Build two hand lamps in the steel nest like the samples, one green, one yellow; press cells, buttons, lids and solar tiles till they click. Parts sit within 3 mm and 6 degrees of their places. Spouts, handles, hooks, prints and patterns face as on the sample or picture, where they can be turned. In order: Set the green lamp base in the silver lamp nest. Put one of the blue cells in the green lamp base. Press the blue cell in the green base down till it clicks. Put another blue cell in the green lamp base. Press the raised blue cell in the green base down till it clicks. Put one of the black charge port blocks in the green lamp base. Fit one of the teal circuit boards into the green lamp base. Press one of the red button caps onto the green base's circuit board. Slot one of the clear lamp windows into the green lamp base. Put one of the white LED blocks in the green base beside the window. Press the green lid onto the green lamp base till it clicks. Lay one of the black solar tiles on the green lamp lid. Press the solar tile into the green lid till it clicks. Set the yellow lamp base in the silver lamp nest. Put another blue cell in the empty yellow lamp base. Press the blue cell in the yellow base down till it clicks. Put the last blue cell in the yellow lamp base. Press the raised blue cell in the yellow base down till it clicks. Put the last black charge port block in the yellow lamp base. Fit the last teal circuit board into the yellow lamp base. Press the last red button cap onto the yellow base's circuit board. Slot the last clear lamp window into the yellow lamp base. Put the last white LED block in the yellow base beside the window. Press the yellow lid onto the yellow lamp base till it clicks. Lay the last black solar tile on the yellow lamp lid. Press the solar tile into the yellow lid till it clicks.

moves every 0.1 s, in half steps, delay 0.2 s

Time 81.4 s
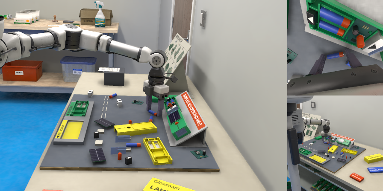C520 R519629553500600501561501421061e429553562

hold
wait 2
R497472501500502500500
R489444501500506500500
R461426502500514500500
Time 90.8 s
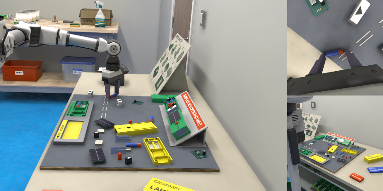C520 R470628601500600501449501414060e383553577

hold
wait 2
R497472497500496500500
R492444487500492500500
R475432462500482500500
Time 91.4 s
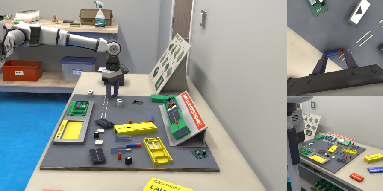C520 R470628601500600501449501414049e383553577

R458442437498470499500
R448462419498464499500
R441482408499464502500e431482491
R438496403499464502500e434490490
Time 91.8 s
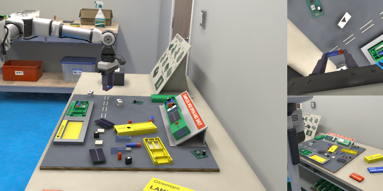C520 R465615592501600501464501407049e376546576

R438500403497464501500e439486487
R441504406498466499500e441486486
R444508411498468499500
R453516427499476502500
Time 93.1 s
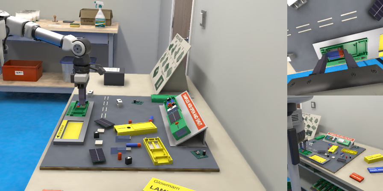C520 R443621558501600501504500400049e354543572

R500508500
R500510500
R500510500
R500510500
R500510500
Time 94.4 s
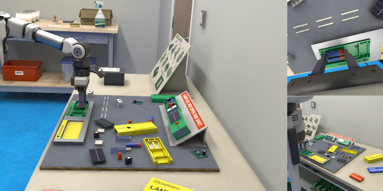C520 R443624558501600501504501400058e355544572

R500478500
R500478500
R500488500
R500496500
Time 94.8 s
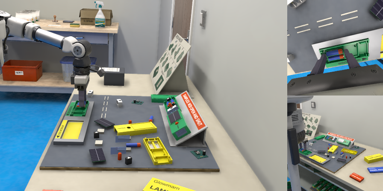C520 R443622558501600501504501400055e355543572

hold
R500500500500500500469
hold
hold
hold
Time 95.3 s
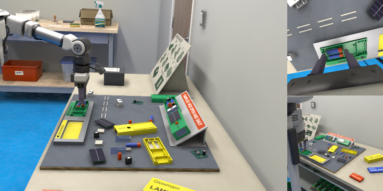C520 R443620558501600501504501400055e354542572

hold
hold
hold
R500508500
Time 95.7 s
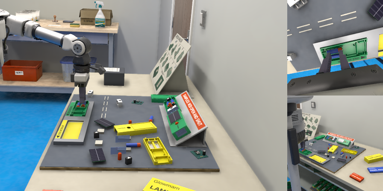C520 R443620558501600501504501400024e355542572

R500516500
R500520500
R500520500
R500520500
R500522500
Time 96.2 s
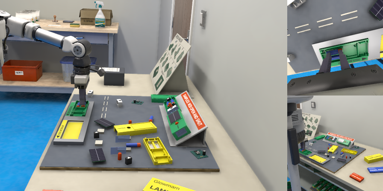C520 R443622558501600501504501400024e355543572

hold
hold
R501492496499498502500
R507468486
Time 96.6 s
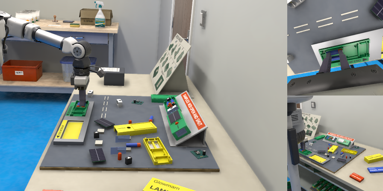C520 R443623558502600501504501400024e355544572

R527454452502494501500
R544462416500488500500
R557480390500484500500e598494517
R561494384500482500500e613502516
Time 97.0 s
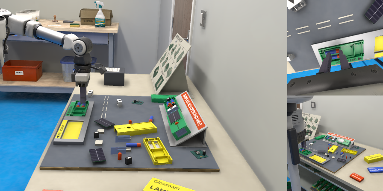C520 R446618554501600501507501400024e358541572

R562500380500480500500e628504508
R562500380500480500500
R562500380500482500500
R564500380500482500500
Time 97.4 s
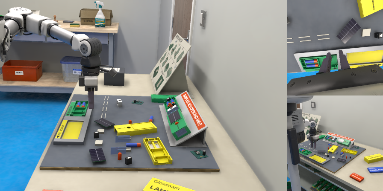C520 R456616533501600501517501401024e380540575

R564500380498480499500
R564500380498480499500
R562500380498480499500e630512443
R562500380500482500500e628514428
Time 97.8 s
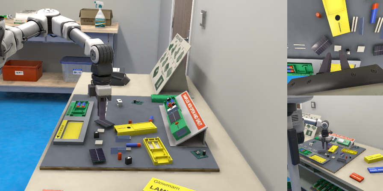C520 R471616505500600501532501405024e410540570

R564500380501482498500
R562502382501482498500
R557502390499482497500
R550506403498486499500
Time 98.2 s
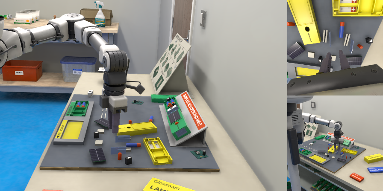C520 R484616479500600501545501410024e437542556

R541516423498490499500
R531526445498494499500
R518528472
R505528491501498498500
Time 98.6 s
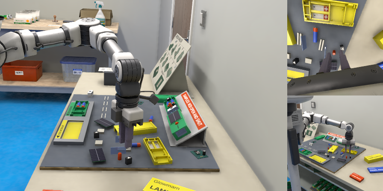C520 R494617459500600500554500416024e453544539

R501518498
R500506500
hold
hold
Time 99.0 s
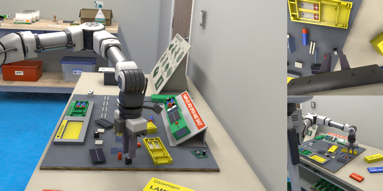C520 R496623455501600501555500417024e456547535

hold
R500508500500502500500
R501516498499504502500
R501518498
R500512500
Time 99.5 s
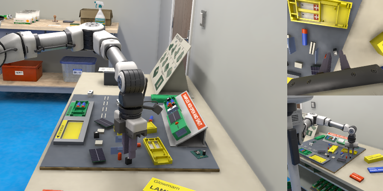C520 R496623455501600501555500416024e456547535

R498506499
hold
hold
R500500500500500500485
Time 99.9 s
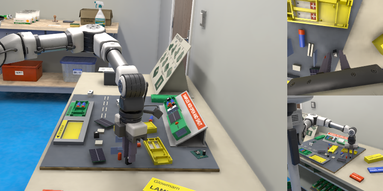C520 R496626455500600500554500416024e457549535

hold
hold
hold
hold
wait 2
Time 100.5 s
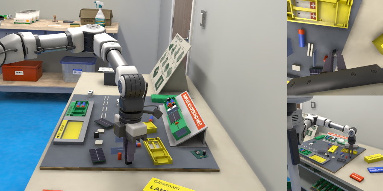C520 R496626455500600500554500416011e457549535

hold
R499472504500502500500
R494446513500504500500
R479434542501508498500
R463440572500512500500
R449460599500514500500e421480587
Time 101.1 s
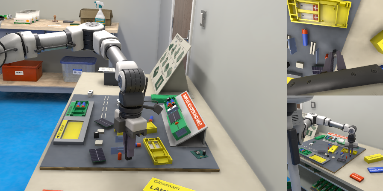C520 R496621456500600500553500415011e455546536

R442482613500516500500
R440498619499516502500
R439500621501516503500
R440500619502516501500
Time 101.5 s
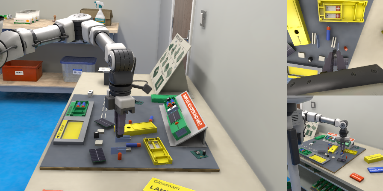C520 R486612474501600500544499410011e440541553

R440500619500516500500
R440502619499516502500
R440502619499516502500
R440500619502516501500
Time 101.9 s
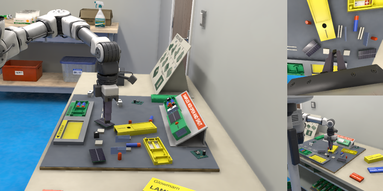C520 R474612499501600500533500406011e415540568

R440500619502516501500
R440500619500516500500
R442500620500514500500e374510499
R443500618500514500500e389510489
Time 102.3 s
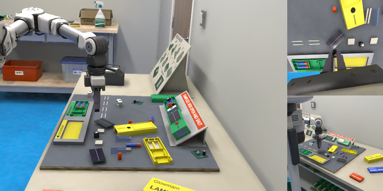C520 R462612525501600501522500403011e387540575

R444500614502516501500e401510485
R447502606502516501500e417506482
R453506594500514500500
R464518574500508500500
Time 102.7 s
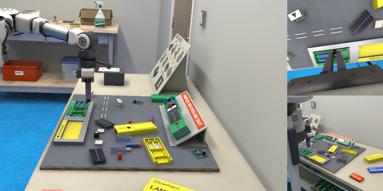C520 R451612546501600500513500401011e362542574

R475526555502504501500
R486530529502502501500
R495528509
R500516500
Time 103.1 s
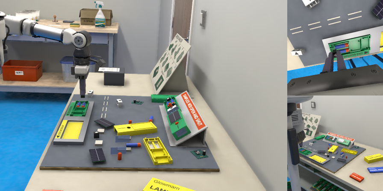C520 R442615566501600501505501400011e351544571

hold
hold
hold
R501502498
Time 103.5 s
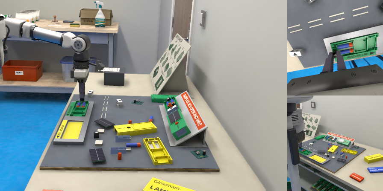C520 R441619567501600501505501400011e350546571

R498506499
R498510499
R498512499
R500512500
R500510500
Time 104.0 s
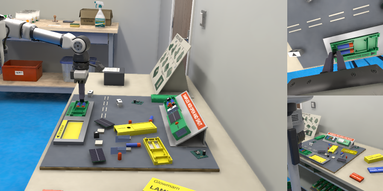C520 R441620567501600501505501400011e350546571

R500510500
R500510500
R500510500
hold
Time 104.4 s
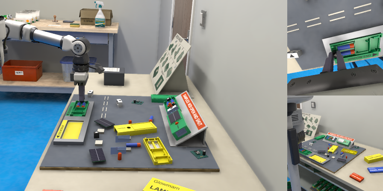C520 R441622567501600501505501400011e350547571

hold
R500500500500500500506
hold
hold
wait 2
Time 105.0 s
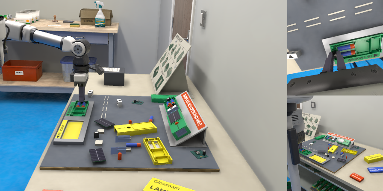C520 R441623567501600501505501400011e350548571

hold
R503472499
R509442492
R529420476500496500500
R555420457500494500504
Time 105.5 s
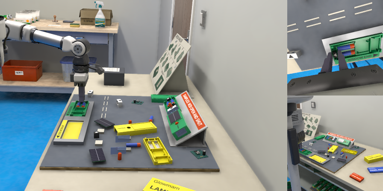C520 R441623567501600501505501400017e350547571

R581444437499492502500
R599474422499492502500
R608494414500492500500
R608500412500492500500e637502507
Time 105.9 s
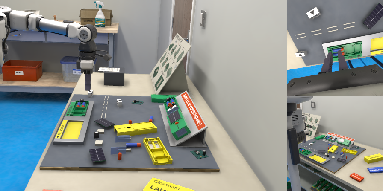C520 R451606559501600501509501400017e361539573

R608502412500490500500
R610502415501490498500
R610500415501492498500
R608498414501492498500
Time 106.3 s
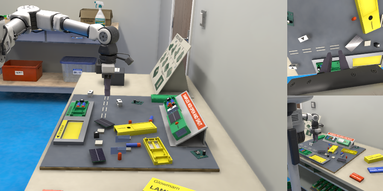C520 R473606540500600501515501401021e390538575

R608500414500492500500
R610500415500492500500
R610500413499492497500
R608500412499492497500
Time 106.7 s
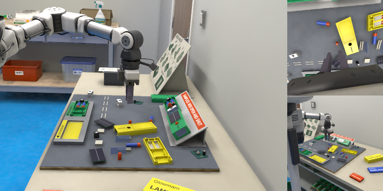C520 R496606522500600501521501402021e417538567

R608500414501492498500
R610500415501492498500
R612500414501492498500
R612500414499490497500
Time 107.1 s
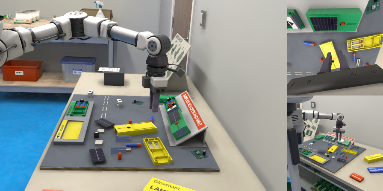C520 R515606506500600501526501403021e441540552

R610502415499490497500
R606510418499492497500
R594532429501494498500
R576554446501494498500
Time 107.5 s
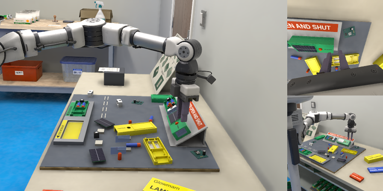C520 R541606485500600501533501406021e460543528

R546568469501494498500
R525568488
R511556499
R504538501
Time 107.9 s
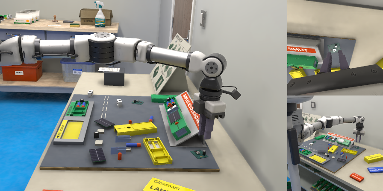C520 R556616473499600501538501407021e470552501

R501520503
hold
hold
hold
